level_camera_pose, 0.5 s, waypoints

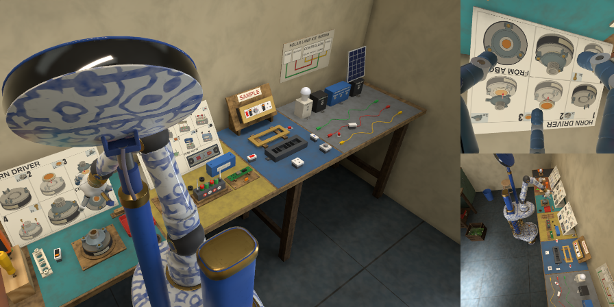R -540 944 940, -49 81 33, -83 -32 -46, 103, tips 0 -60 147, 51 30 147, -51 29 147. Base. Camera 1138, 0 62 78, 100 0 0
R365736485451581533417468454103t500500500i500500500m500500500 B500500500

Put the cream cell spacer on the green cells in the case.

R329743454459591512423473442104m499500500
